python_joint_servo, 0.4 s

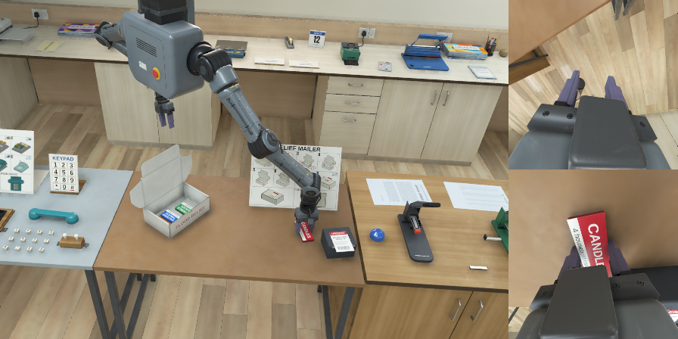R joints 3 44 -16 38 -46 -20 -20, 261 -593 13, 0 0 -100, 86 -52 0, 51. L joints -7 74 -50 127 -42 -32 -60, 158 276 202, -4 -22 -97, -15 97 -21, 50. Torso joints 697. Base. Camera -983 -1461 1442, 58 56 -59, 72 -70 4
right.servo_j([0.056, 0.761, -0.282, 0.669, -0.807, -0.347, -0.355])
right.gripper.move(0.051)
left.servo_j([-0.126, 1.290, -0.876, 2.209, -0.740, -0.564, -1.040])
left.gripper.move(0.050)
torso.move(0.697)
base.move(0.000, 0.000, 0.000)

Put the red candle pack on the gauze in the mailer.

right.servo_j([-0.258, 0.888, -0.100, 1.174, -0.929, -0.451, -0.091])
right.gripper.move(0.045)
left.servo_j([-0.127, 1.292, -0.876, 2.209, -0.738, -0.563, -1.041])
